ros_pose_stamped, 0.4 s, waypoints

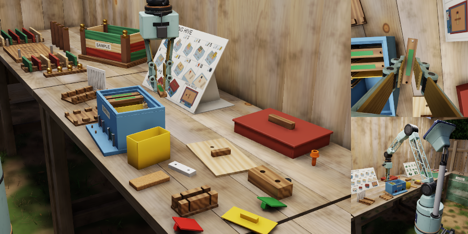R 570 -393 151, 1 0 -100, 60 -80 1, 23. Base. Camera -807 -1092 634, 84 39 -37, 42 -91 0
pose: {position: {x: 0.5701, y: -0.3933, z: 0.1515}, orientation: {x: 0.948, y: 0.318, z: 0.004, w: 0.003}}
gripper: {position: 0.0227}
base: {forward: 0.0000, left: 0.0000, turn_left: 0.000}

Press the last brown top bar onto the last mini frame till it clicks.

pose: {position: {x: 0.5425, y: -0.3827, z: 0.1832}, orientation: {x: 0.984, y: 0.178, z: -0.001, w: -0.002}}
gripper: {position: 0.0130}
base: {forward: 0.0000, left: 0.0001, turn_left: 0.000}
